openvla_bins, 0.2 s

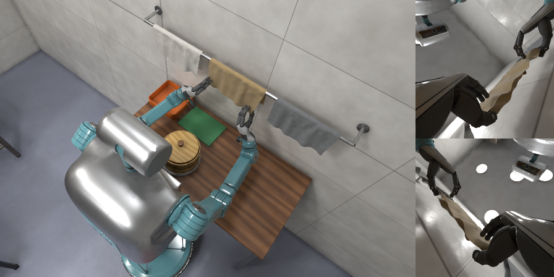R 181 -125 1247, 31 -95 -8, -60 -13 -79, 35, tips 15 22 124, 21 71 126, 4 73 125. L 3 -260 1279, 79 -58 -19, -2 -34 94, 35, tips 16 -22 124, 21 -72 125, 5 -73 125. Base. Camera 1372, 6 -50 -87

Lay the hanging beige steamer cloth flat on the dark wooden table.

129 129 129 128 128 128 72 128 131 128 128 124 128 128 124 128 128 128 130 128 128 128 70 128 124 128 128 131 128 128 131 128 128 128 128
